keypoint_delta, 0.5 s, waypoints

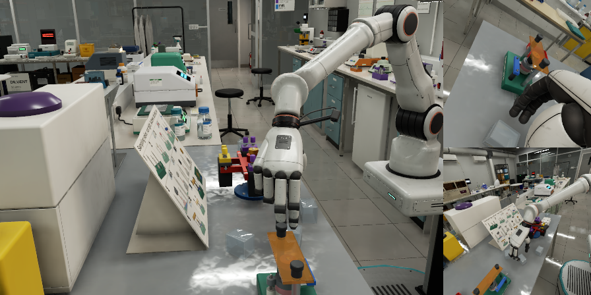R 148 437 838, 2 100 1, -28 1 -96, 58, tips 21 27 177, 34 106 178, 9 106 178, -14 57 94, -30 55 85. Base. Camera 1374, -1 31 95, 100 2 0

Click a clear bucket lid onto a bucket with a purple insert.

R500500498498501501495499493t500500500m500500500r500500499l500500500
